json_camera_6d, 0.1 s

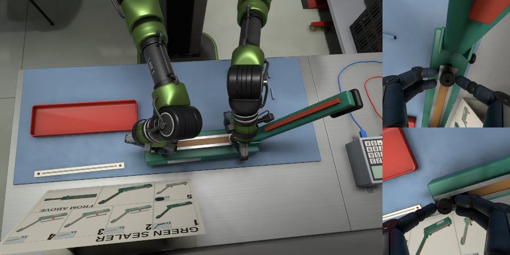R -107 54 827, -5 32 95, 99 12 1, 30, tips 0 -24 129, 12 23 131, -12 23 131. L 124 30 850, -7 30 95, 24 93 -27, 30, tips 0 24 130, 12 -23 131, -12 -23 131. Base. Camera 1756, 6 -32 -95
{"right": {"position": [-0.107, 0.054, 0.827], "rotation": [0.108, -0.939, 0.325, 0.993, 0.118, 0.014], "gripper": 0.030, "thumb": [0.000, -0.024, 0.129], "index": [0.012, 0.023, 0.131], "middle": [-0.012, 0.023, 0.131]}, "left": {"position": [0.124, 0.030, 0.850], "rotation": [0.969, -0.209, 0.133, 0.239, 0.932, -0.273], "gripper": 0.030, "thumb": [0.000, 0.024, 0.130], "index": [0.012, -0.023, 0.131], "middle": [-0.012, -0.023, 0.131]}, "base": [0.000, 0.000, 0.000]}

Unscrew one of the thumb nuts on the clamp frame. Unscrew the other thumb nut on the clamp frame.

{"right": {"position": [-0.108, 0.053, 0.825], "rotation": [0.337, -0.886, 0.318, 0.939, 0.340, -0.045], "gripper": 0.030, "thumb": [0.000, -0.024, 0.129], "index": [0.012, 0.023, 0.131], "middle": [-0.012, 0.023, 0.130]}, "left": {"position": [0.125, 0.032, 0.848], "rotation": [0.997, 0.004, 0.073, 0.020, 0.948, -0.317], "gripper": 0.030, "thumb": [0.000, 0.024, 0.130], "index": [0.012, -0.024, 0.131], "middle": [-0.012, -0.023, 0.131]}, "base": [0.000, 0.000, 0.000]}
